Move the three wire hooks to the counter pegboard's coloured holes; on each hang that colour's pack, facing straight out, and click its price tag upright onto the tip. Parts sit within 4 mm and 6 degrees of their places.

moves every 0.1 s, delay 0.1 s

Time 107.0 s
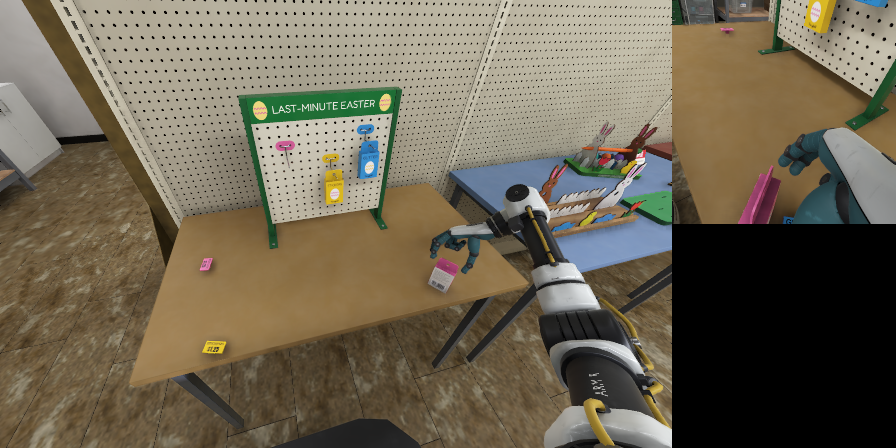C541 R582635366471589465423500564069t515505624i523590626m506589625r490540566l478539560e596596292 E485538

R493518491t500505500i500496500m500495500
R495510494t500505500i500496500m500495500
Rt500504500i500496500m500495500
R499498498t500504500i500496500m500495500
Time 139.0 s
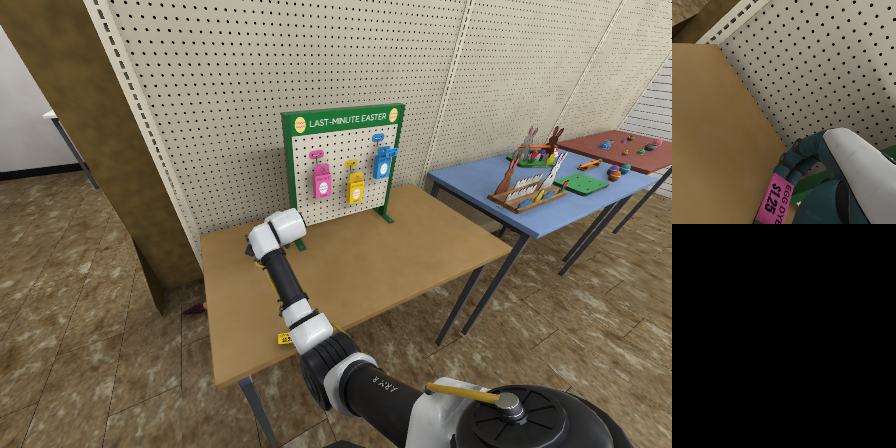C537 R466625408509589544433473569044t515516625i524575625m507575626r491541558l479541552e509619304 E466534

R544469511521481492500
R541468510521481491500
R539469509522481491500r500501499
R535468507522481491500
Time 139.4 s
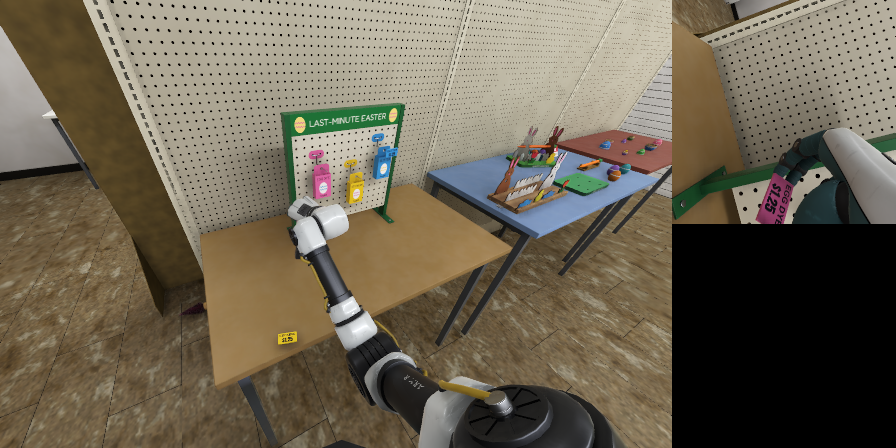C537 R483612413504571570415466539044t515516625i524575625m507575626r490541557l478541551e532622308 E466534

R532469505522480491500
R528468504522480491500
R524469503521481492500
R521469501521481492500
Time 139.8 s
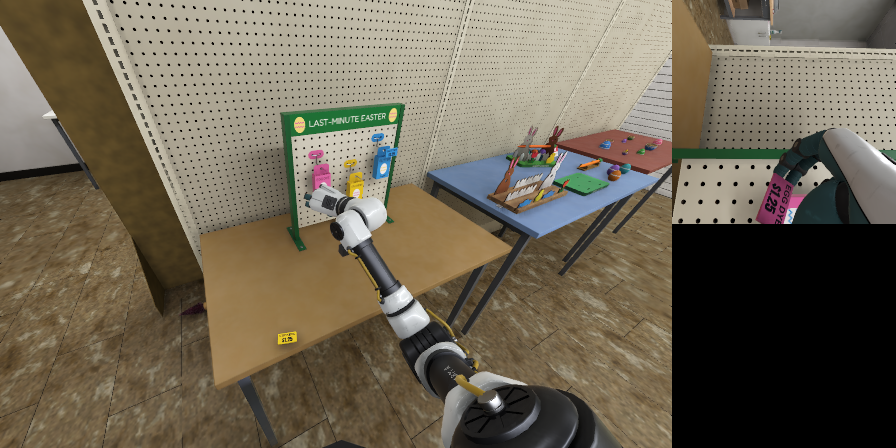C537 R495599417489547588404471504044t515516625i524575625m507575626r490542556l478541551e558615311 E466534

R518470500521480491500
R514471499520481492500
R510473498519483493500
R506476497516485494500
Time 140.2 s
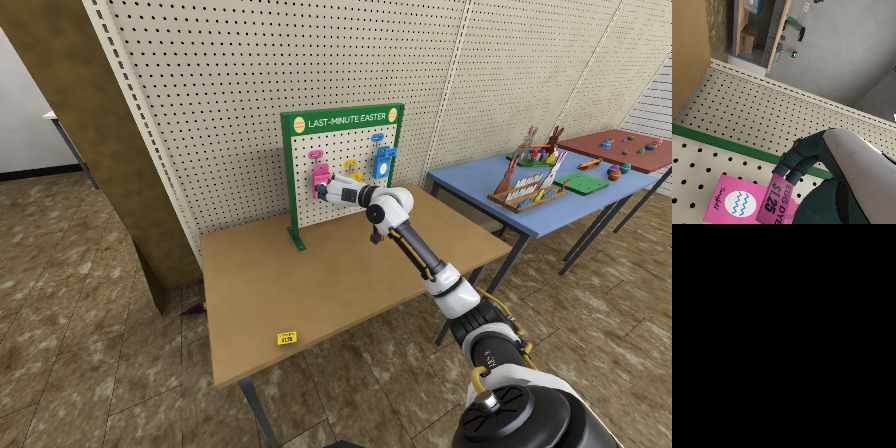C537 R501587417469523592405487472044t515516625i524575625m507575626r490542556l478541551e577600314 E466534

R503480499513488495500
R497486508509491496500
R492492515506494498500
R491496512
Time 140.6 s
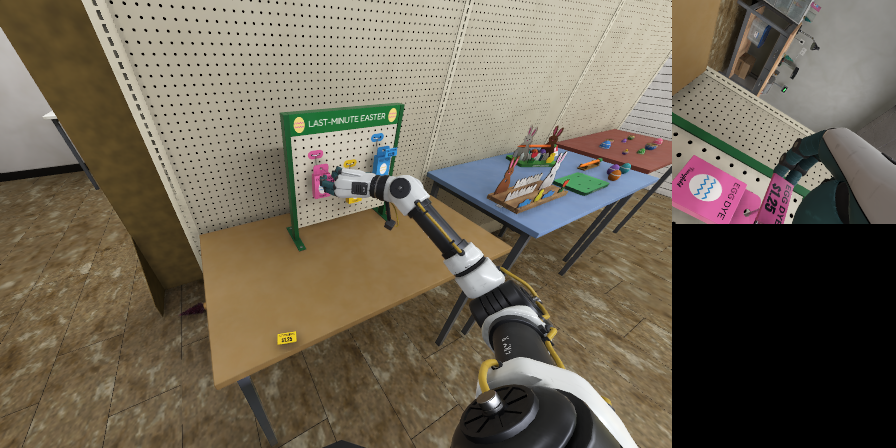C537 R501580419457510590410499457044t515516625i524575625m507575626r490542556l478541551e574596319 E466534

hold
hold
hold
hold
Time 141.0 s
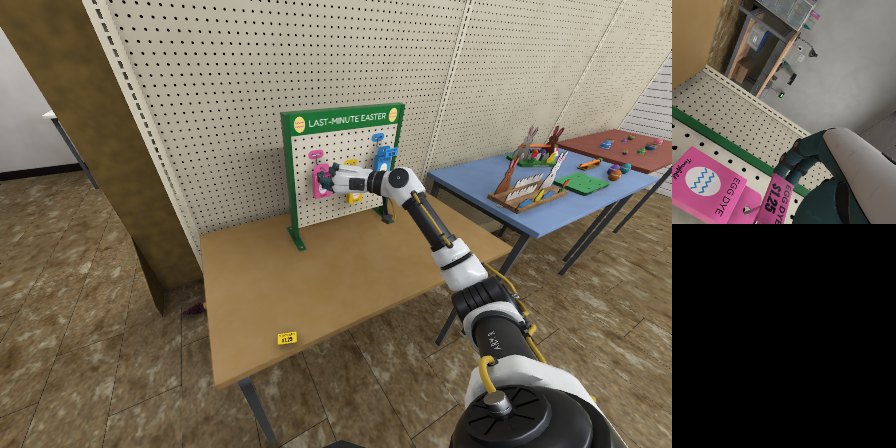C537 R500580422455509589411500455044t515516625i524575625m507575626r490542556l478541551e573596320 E466534

hold
hold
R498499498
hold
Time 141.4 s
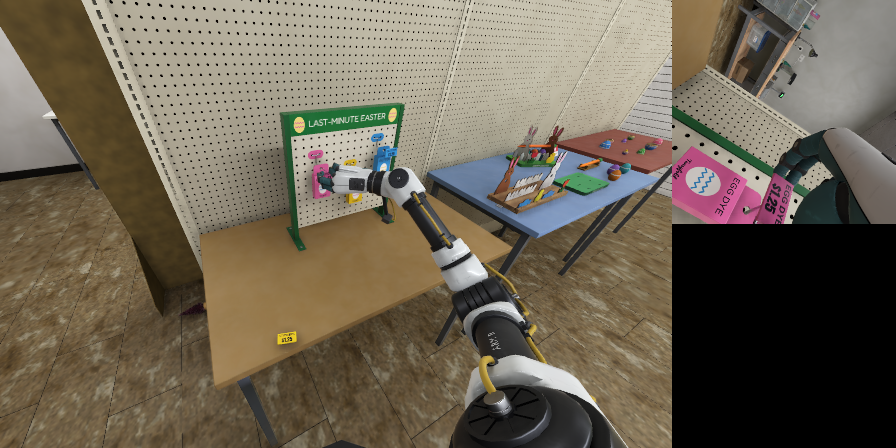C537 R500580422455509589411500455044t515516625i524575625m507575626r490542556l478541551e572597320 E466534

hold
hold
R499497499
R497497501501501500500
R496497503
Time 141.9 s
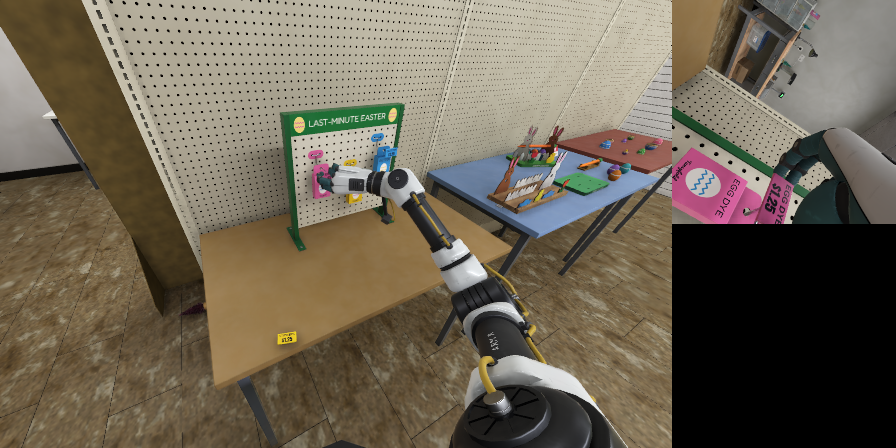C537 R500580422455509589411500455044t515516625i524575625m507575626r490542556l478541551e571597320 E466534

R496498503
R496498503
R497498503
R497498503
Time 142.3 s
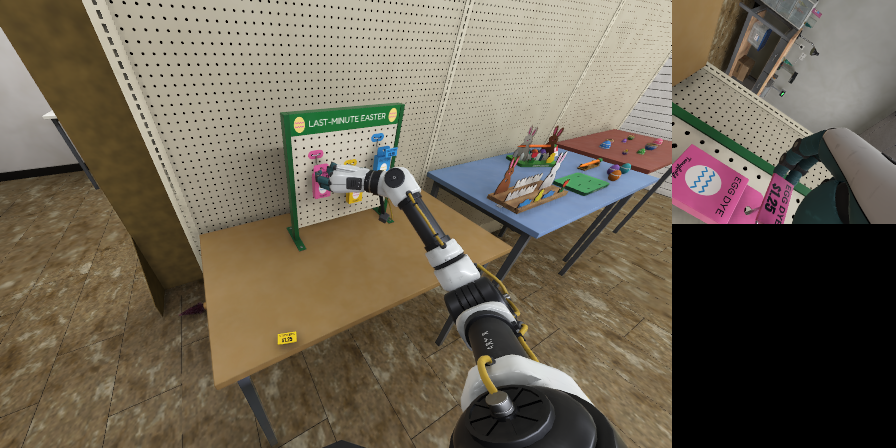C537 R498580424456508589410500456044t515516625i524575625m507575626r490542556l478541551e568598321 E466534

R497499503501501500500
R497499504
R497498504
R497498503
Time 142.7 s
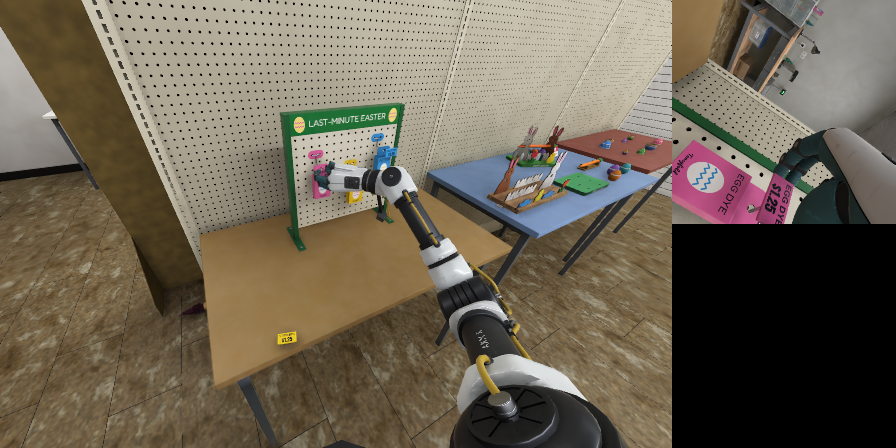C537 R497580426457507590410500457044t515516625i524575625m507575626r490542556l478541551e565598323 E466534

R497499503
hold
R499498499500500500500
hold
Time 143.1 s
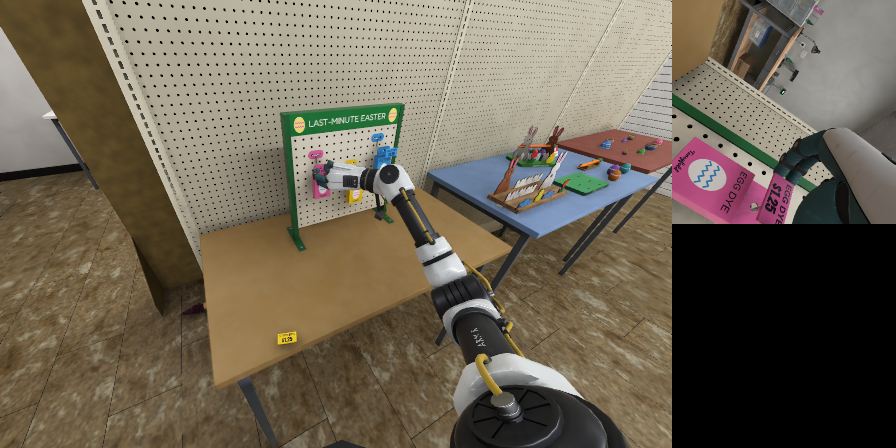C537 R497580427457508590410500457044t515516625i524575625m507575626r490542556l478541551e563598323 E466534

hold
R500499498
R500499498499500501500
R500499498
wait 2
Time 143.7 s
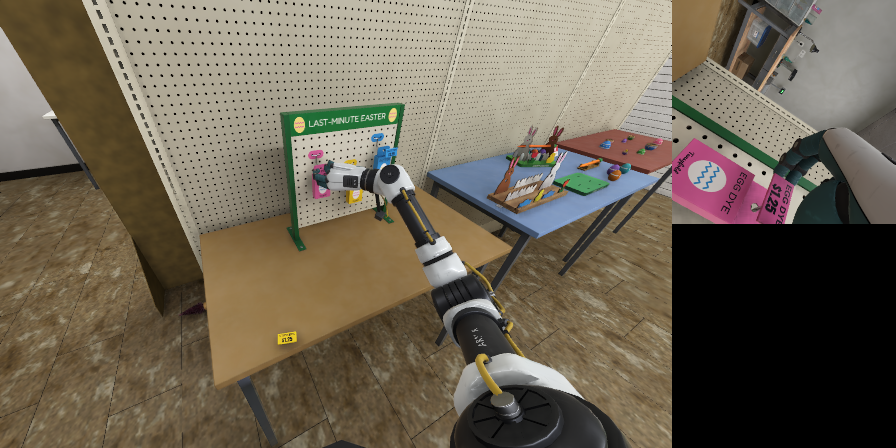C537 R497580427457508590410499457044t515516624i524575626m507575626r490542556l478541551e564598323 E466534

Rt501506499i500497500m500497499
R500498498t501500500i500500501m500499500
Rt500498500i500502500m500502500
Rt500496500i500504500m500504500
Rt500491500i500510499m500511500r500499502l500499502
Rt500493500r500497503l500499504
Rt500496500m500506500r500499506l500499503
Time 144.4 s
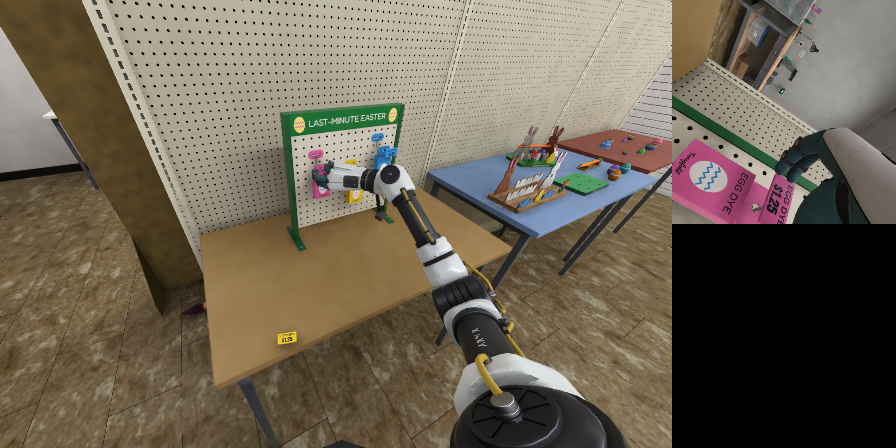C537 R497580427457508590410499457061t514508625i524584625m507585626r490541558l478541553e564598323 E466534

Rm500501499r500499504l501499505
Rr500500503
Rt501501500r500500502l501499504
R501498496r500500502l500500502
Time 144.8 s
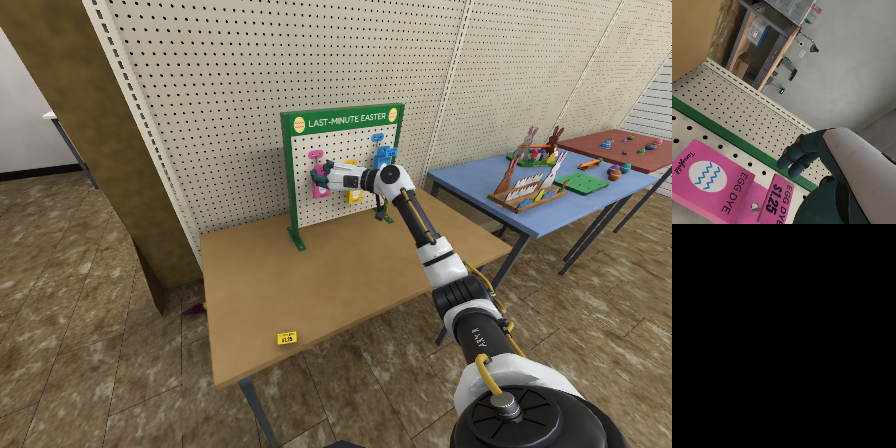C537 R497580427457508590410499457063t515508625i524586625m507586625r490540563l479539558e564598323 E466534

R503497491r500500502
R505497486r500500502l500500501
R507496483
R508496483
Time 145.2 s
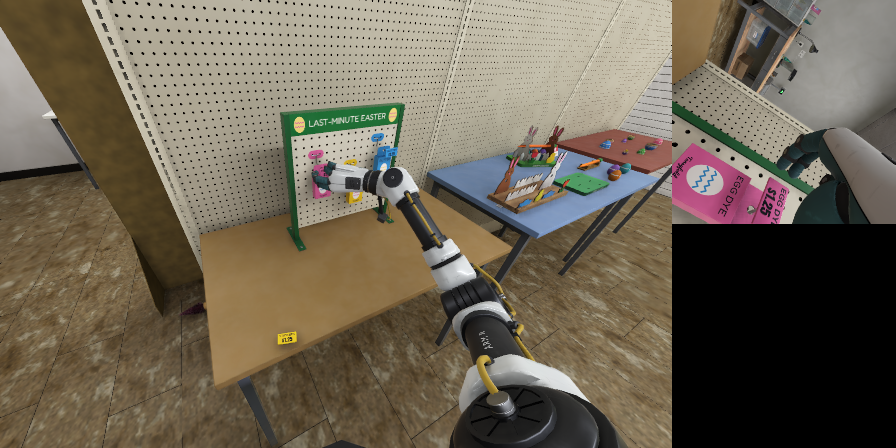C537 R499580423457508590410499457063t515508625i524586625m507586625r490540565l479539560e570598320 E466534

R508496483r500500501
R505497487
R502498492
hold
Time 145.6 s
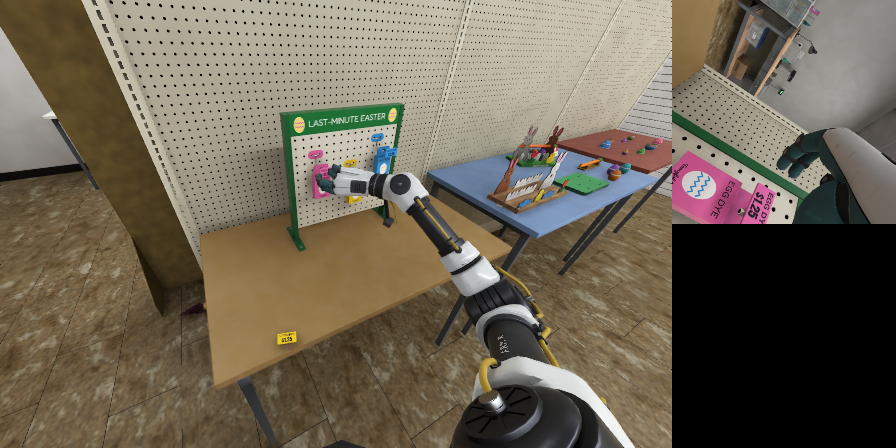C537 R501579418457508590410499457063t515508625i524586625m507586625r490540566l479539560e578595317 E466534

hold
hold
R502504492495501498500t500494500i500506500m500506500
R505511484489502496500
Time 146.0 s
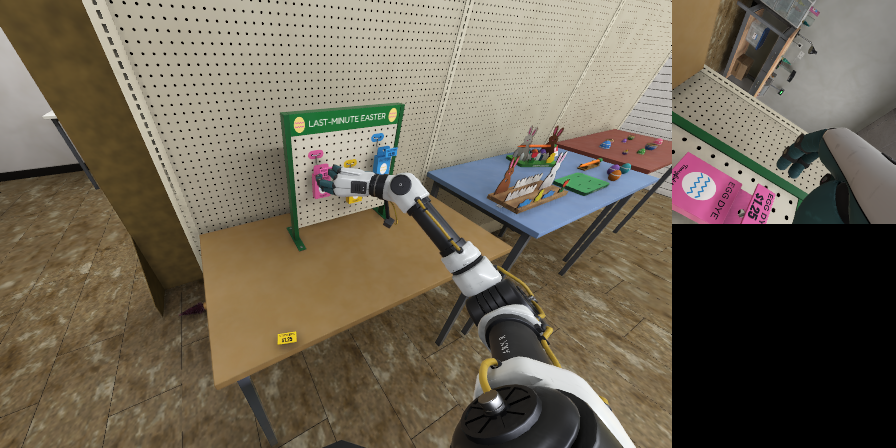C537 R502580417457511590410498457064t515507625i524587625m507587625r490540566l479539560e579595317 E466534

R503519475483502494500
R498523468478503492500
R492528461475504491500
R487529458475504492500
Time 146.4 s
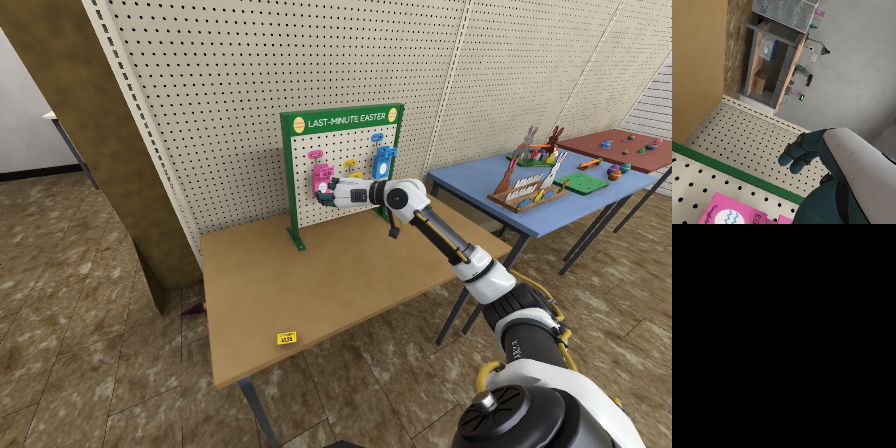C537 R501591405463539584408496462074t515502625i524592625m507591625r490540566l479539560e584594313 E466534

R484531456476504492500
R483531457476504492500
R482530457477504492500
R481529458478503493500
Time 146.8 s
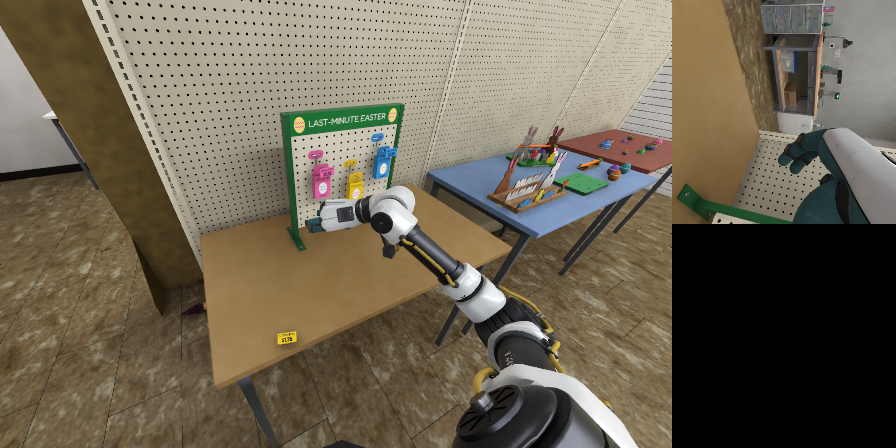C537 R495606388474569568405494469074t515502625i524592625m507591625r490540566l479539560e578604310 E466534

R480530457479503493500
R480530457479503493500
R479530457480503493500
R480529459481503493500
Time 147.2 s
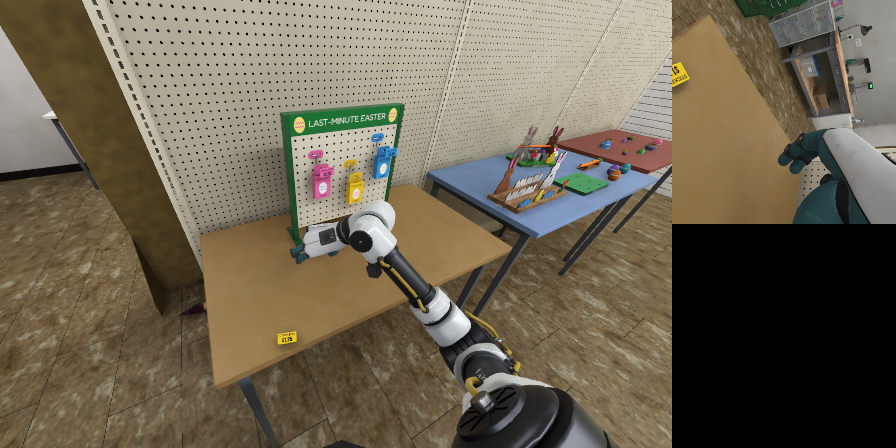C537 R488619370483587546403495475074t515502625i524592625m507591625r490540566l479539560e562618305 E466534

R481528461482503494500
R482526462483502494500
R482525464484502494500
R482524466485502494500
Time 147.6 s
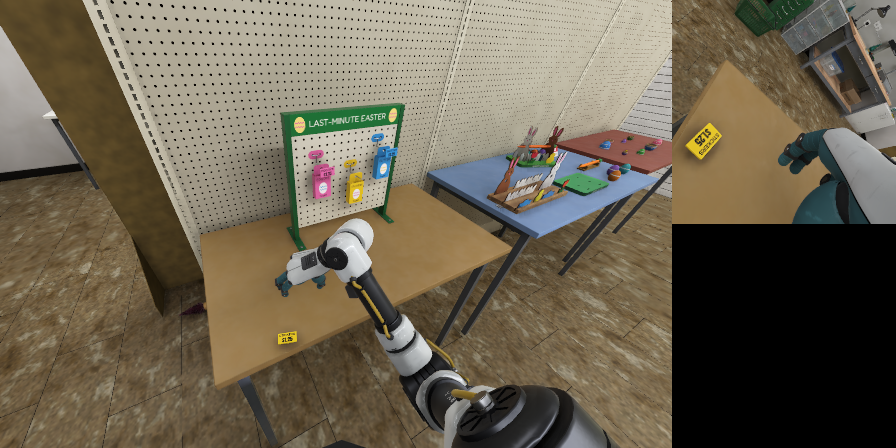C537 R481631354492597524402497479074t515502625i524592625m507591625r490540566l479539560e543629296 E466534

R483524467485502495500
R484522469486502496500
R487519474489502496500
R490513480492501497500
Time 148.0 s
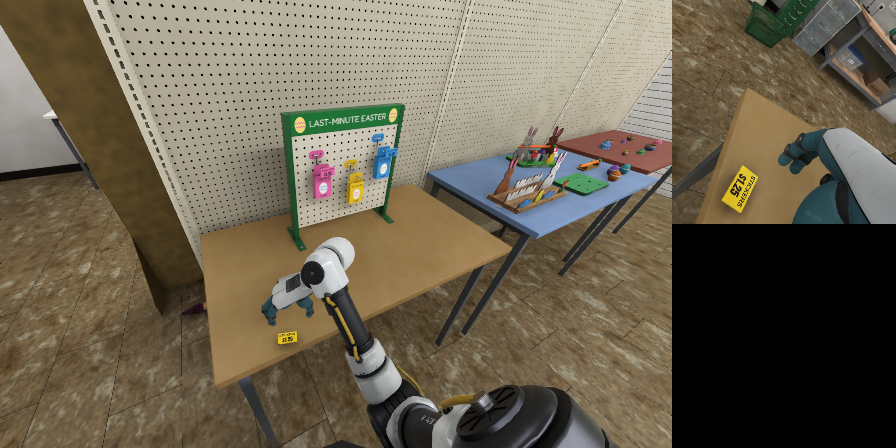C536 R475641341499600504402499482074t515502625i524592625m507591625r490540566l479539560e529633286 E466534

R494507488495501498500
hold
R500499499500500500500
hold
